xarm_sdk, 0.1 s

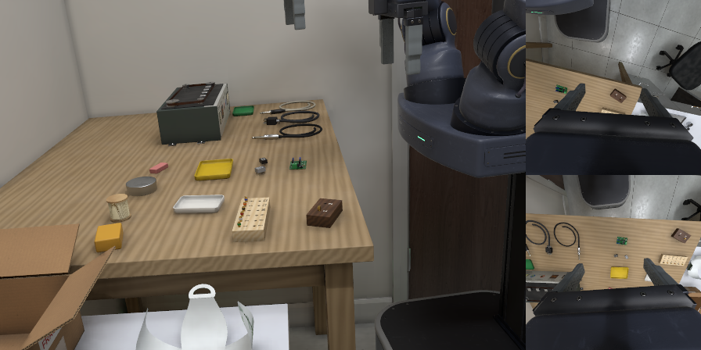R 442 52 297, 0 0 -100, 0 100 0, 110. L 317 323 242, 0 0 -100, -3 100 0, 102. Camera 617 1196 397, -7 -94 -35, -99 10 -9
right.set_servo_cartesian([441.6, 51.9, 297.4, -179.9, -0.1, 179.9])
right.set_gripper_position(850)
left.set_servo_cartesian([317.5, 322.8, 241.8, -179.9, -0.2, -178.1])
left.set_gripper_position(786)

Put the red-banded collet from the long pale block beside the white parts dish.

right.set_servo_cartesian([442.3, 51.6, 296.6, -180.0, -0.1, 179.9])
left.set_servo_cartesian([351.6, 327.0, 220.9, -179.9, -0.3, -171.6])
left.set_gripper_position(477)
